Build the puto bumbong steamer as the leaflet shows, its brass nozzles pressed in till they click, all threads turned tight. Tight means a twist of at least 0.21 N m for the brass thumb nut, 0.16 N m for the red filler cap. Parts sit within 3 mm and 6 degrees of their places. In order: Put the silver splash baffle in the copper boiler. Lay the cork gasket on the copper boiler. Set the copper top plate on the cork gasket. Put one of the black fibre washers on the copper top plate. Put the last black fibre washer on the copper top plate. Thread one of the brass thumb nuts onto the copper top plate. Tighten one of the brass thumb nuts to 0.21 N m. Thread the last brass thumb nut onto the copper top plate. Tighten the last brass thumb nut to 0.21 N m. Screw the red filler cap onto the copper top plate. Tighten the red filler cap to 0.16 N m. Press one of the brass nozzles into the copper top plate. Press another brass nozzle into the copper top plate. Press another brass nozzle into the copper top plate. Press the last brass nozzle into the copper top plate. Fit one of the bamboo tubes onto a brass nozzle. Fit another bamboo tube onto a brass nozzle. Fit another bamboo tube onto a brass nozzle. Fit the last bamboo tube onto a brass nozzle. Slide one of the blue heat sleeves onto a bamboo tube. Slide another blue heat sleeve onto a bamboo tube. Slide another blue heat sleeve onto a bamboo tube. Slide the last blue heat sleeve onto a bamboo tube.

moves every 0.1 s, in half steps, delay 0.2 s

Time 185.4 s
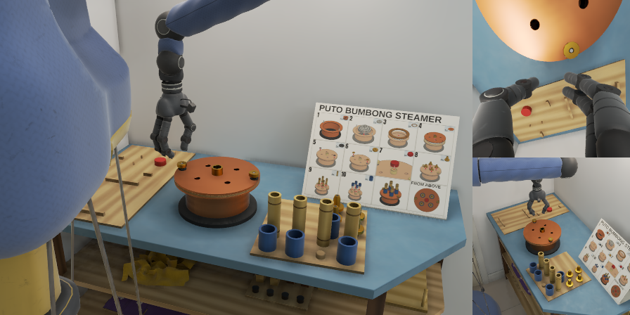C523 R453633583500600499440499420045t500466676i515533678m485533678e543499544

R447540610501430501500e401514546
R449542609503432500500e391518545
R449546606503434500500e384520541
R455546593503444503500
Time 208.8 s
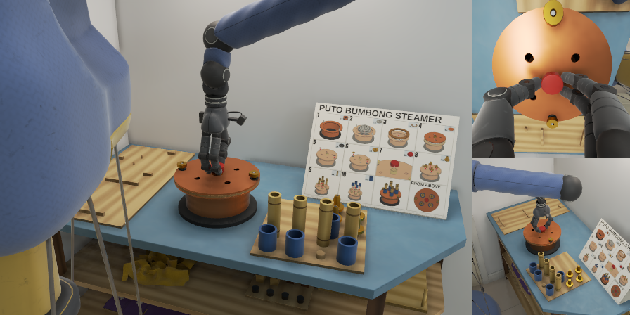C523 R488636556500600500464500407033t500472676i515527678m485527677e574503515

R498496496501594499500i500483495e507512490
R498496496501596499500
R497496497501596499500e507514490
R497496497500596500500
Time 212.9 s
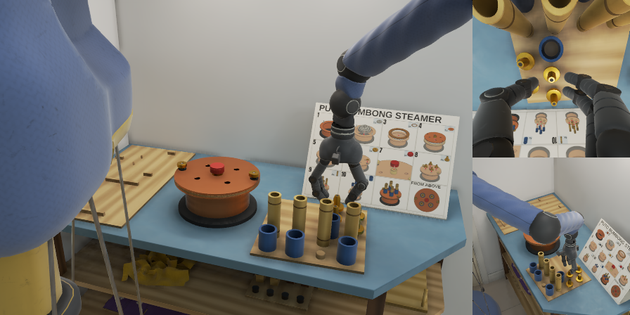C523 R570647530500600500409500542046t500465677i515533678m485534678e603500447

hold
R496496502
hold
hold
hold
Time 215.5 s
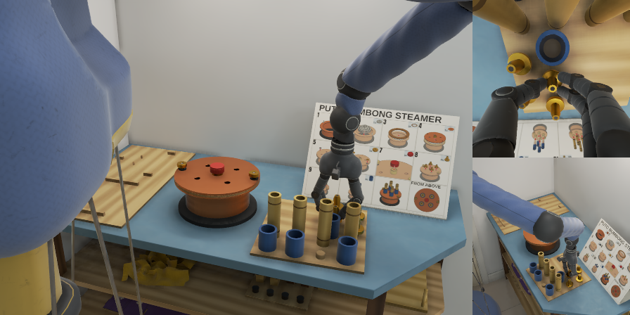C523 R571658530500600500409500542018t500481676i515521677m485523678e602503453

R497488497t500519491i500489496m500478492
R497472497t500516493i500492497m500480493
R494456503
R488444510
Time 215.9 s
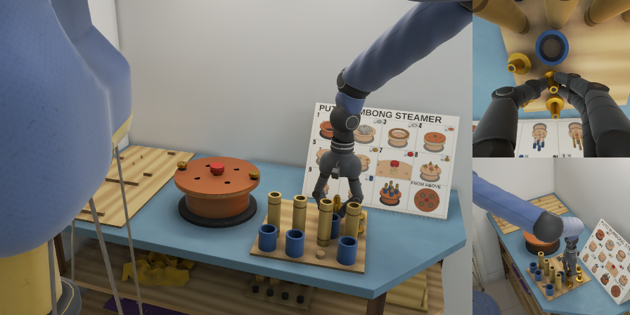C523 R570657530500600500409500542013t500483675i515514676m485523679e602503452

R470436529
R449434554t500519491i500489496m500478492
R429440568t500521490i500487495m500476491
R417448575t500524488i500485494m500474490e482500580
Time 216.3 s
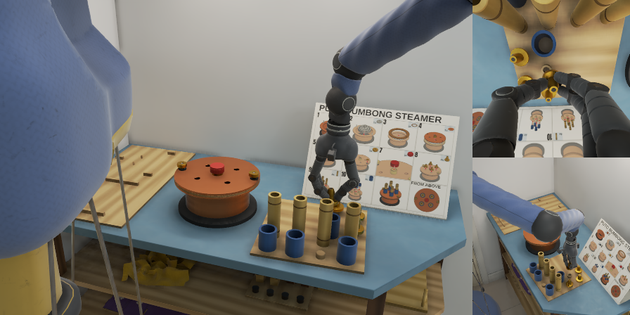C523 R567647534500600500409500542013t500483675i515514676m485523679e603500451

R408456573m500474489e475498593
R401460569e471500594
R394466562e468504591
R391470556e465506589
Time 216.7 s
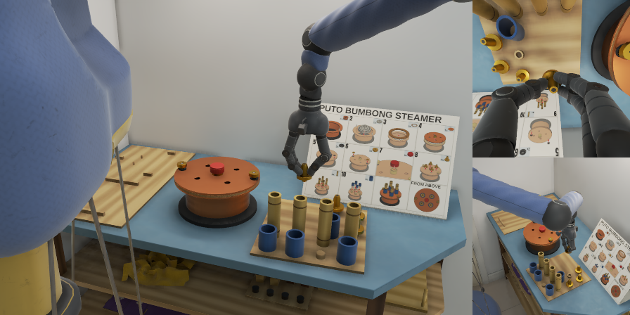C523 R548634552500600500409500542012t500483675i515513676m485523679e599500467

R388472548e461508587
R382476542e455506590
R381482532e453506587
R376484525e448508586
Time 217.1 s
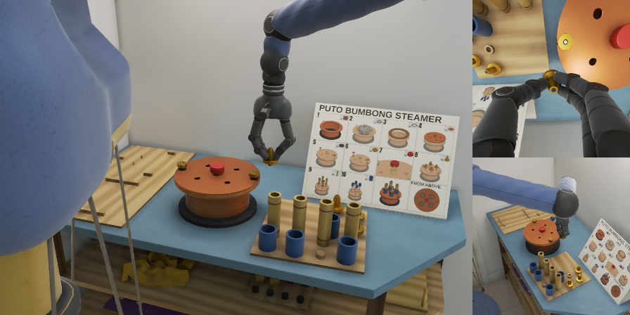C523 R524629564500600499409500542012t500483675i515513676m485523679e591501488

R379490517e447516579
R386494510e448514572
R398500502501500501500
R415506499
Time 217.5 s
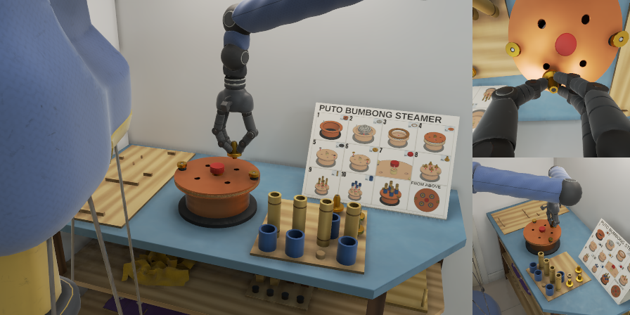C523 R498626570500600499410500543012t500483675i515513676m485523679e579503508

R442510497
R467512497
R484510496
hold
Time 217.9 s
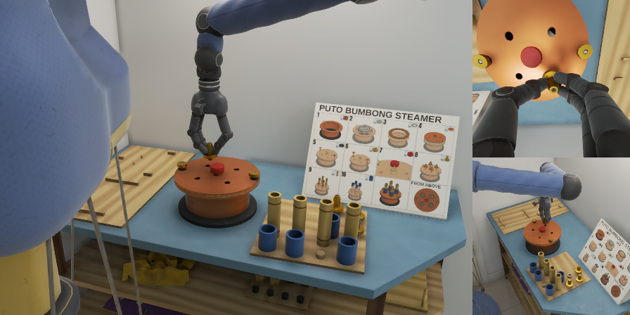C523 R482628570500600500409500543012t500483675i515513676m485523679e569506520

hold
hold
hold
hold
hold
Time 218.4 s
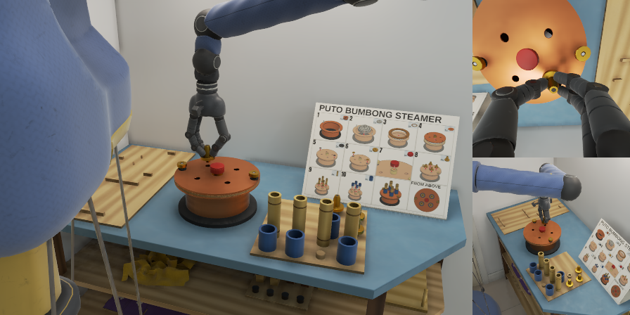C523 R481630570499600500409500543012t500483675i515513676m485523679e568507521

R500496497
hold
hold
hold
R498506496510500501500
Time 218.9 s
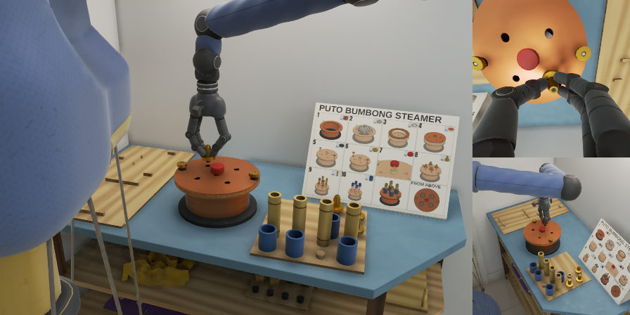C523 R481630570499600500409499542012t500483675i515513676m485523679e568507521

R500512494516500504500
R498508493511500503500
R498502496504500501500
R497504497
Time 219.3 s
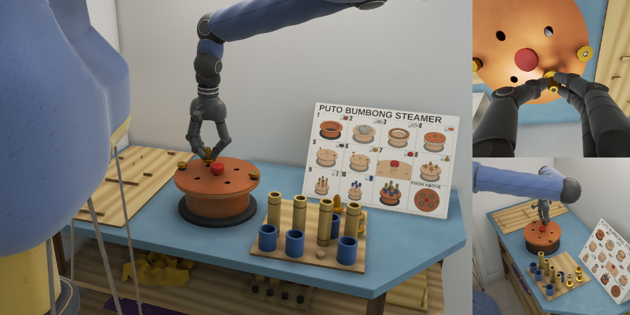C523 R481632569498600507410495542012t500483675i515513676m485523679e571509517

R497504500
R497502500
R497504497
R498506496
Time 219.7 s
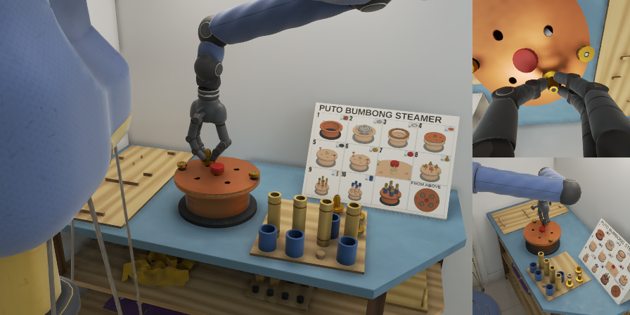C523 R481633570498600507410495542012t500483675i515513676m485523679e571510517

R500508497
R498510496
R498514496e497506500
R498516496e496506502
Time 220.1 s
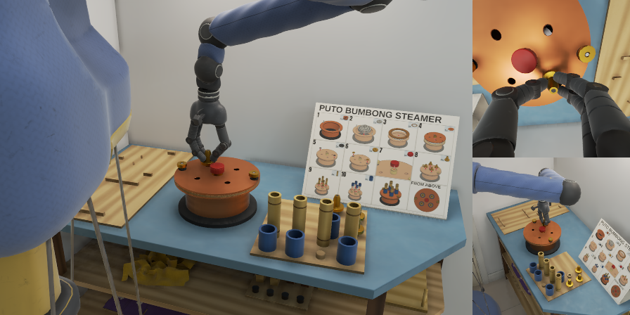C523 R481634570497600508410494542012t500483675i515513675m485523679e571511516

R498518496e497510500
R498522496e499514499
R498524496
hold
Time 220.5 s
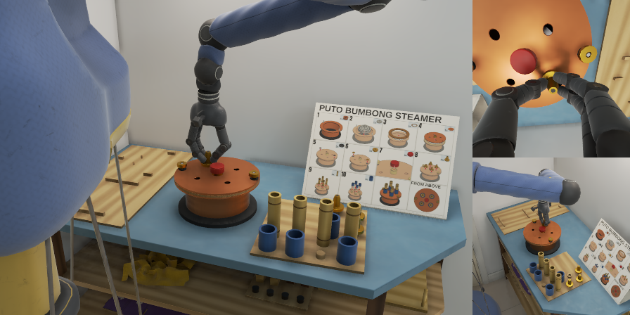C523 R481635570498600508410494542012t500483675i515512675m485522679e571511517

hold
R500512497
R500506497
R500500497
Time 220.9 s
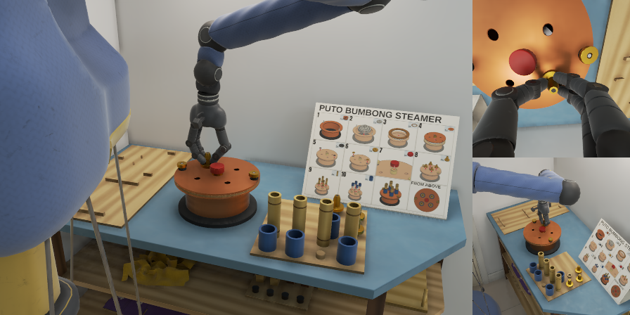C523 R481636570498600508409495542012t500483675i515513675m485523679e571511517

R500496497
R500494497
hold
hold
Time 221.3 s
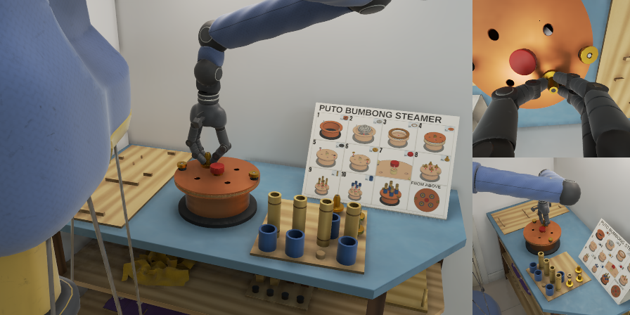C523 R481636570498600508409495542012t500483675i515513675m485523679e571511517

hold
R497494497t500516492i500493497m500481492
Rt500501498i500504501m500493496
R497490497t500491501i500512503m500502499
R497476497t500489502i500514503m500503499
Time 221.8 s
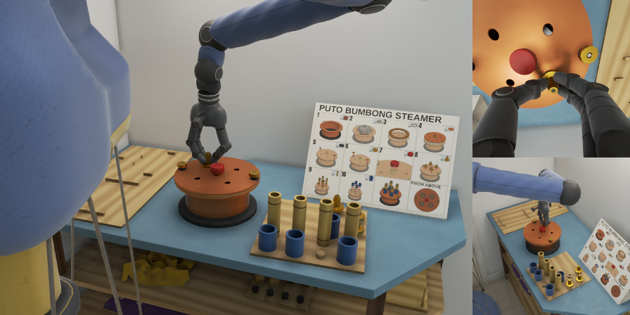C523 R481636570498600508410495542012t500483675i515513675m485522679e571511517

R499462499t500490502i500512503m500504500
R499454499t500496501i500505501
R503452497i500501500m500501500
R508464497i500499500e514478488
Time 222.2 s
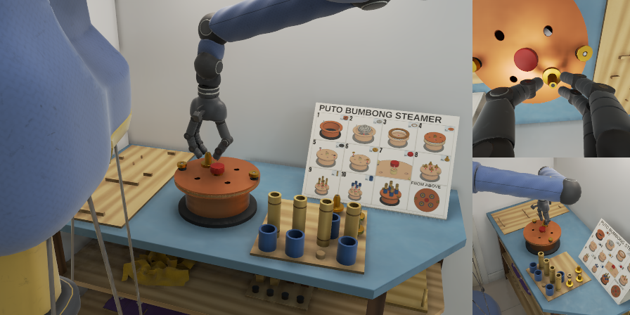C523 R481630569498600508410494542031t500473677i515526678m485525678e572509516

R521480492e518482481
R560492483499498499500e538490451
R600498474e558490419
R619504468497498500500e564490404
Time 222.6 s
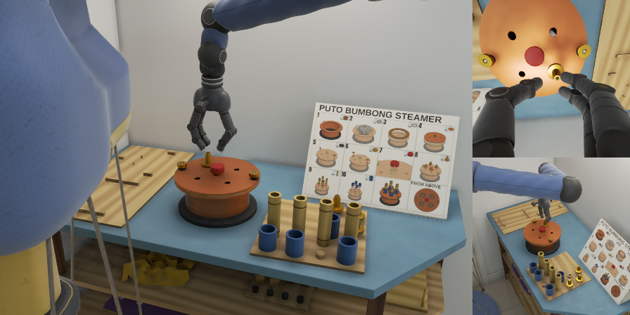C523 R484624569498600508410495542031t500473677i515526678m485526678e574504514

R621512466496496499500e559490407
R621518469497496497500e550494410
R618520472497496497500e545494413
R618524469
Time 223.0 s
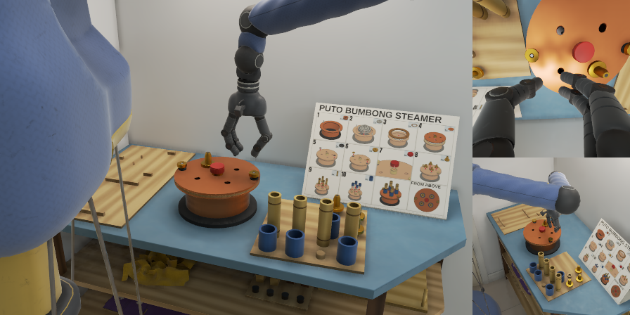C523 R512626561498600505408496540031t500473677i515526678m485526678e587501495

R621526469497498497500
R619528468497496497500
R619532468e523496433
R618534469499498499500
